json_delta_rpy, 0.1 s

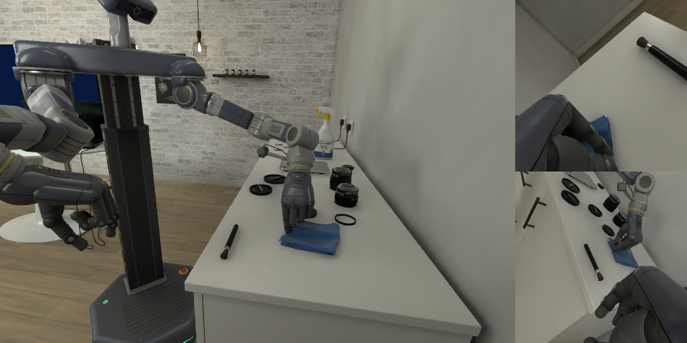R 618 -166 119, -1 18 -98, -7 98 18, 13, tips 15 27 124, 15 67 126, 7 44 74, -10 40 66, -22 39 60. L 643 230 18, 0 0 -100, -69 73 0, 0, tips 14 -38 126, 16 -52 126, 6 -45 63, -10 -43 56, -22 -42 51. Camera 1041 -164 346, -77 56 -31, 58 81 3

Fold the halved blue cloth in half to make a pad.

{"right": {"grip": 0.13}, "left": {"rotation": {"roll": 0.0, "pitch": 0.0, "yaw": -0.4}, "grip": 0.02, "thumb": {"thumb_x": -0.8, "thumb_y": 13.9, "thumb_z": 2.1}, "index": {"index_x": -1.9, "index_y": -14.6, "index_z": 2.3}, "middle": {"middle_x": 0.0, "middle_y": -0.4, "middle_z": 2.8}, "ring": {"ring_x": 0.5, "ring_y": 1.6, "ring_z": 3.2}, "little": {"little_x": 0.5, "little_y": 1.1, "little_z": 3.6}}}
